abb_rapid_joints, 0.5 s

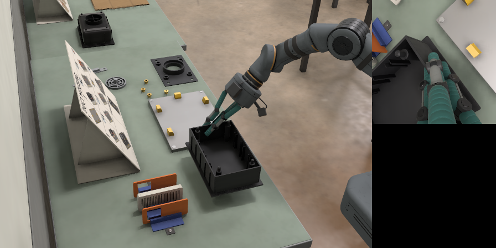R joints 36 -72 57 74 47 44 -109, 567 368 102, 2 65 -76, 100 -2 0, 9. Torso joints 828. Base. Camera -468 827 998, 74 -28 -61, -33 -94 2
MoveAbsJ [36.3,-71.9,57.0,73.6,47.0,43.5,-108.8], vmax, fine, tool0;
g_MoveTo 9.0;
Set_torso [828.2];
Set_base [0.0,0.0,0.0];

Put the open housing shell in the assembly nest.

MoveAbsJ [34.8,-69.9,57.7,72.0,45.8,45.2,-108.7], vmax, fine, tool0;
g_MoveTo 0.4;
Set_base [-0.1,0.1,0.0];
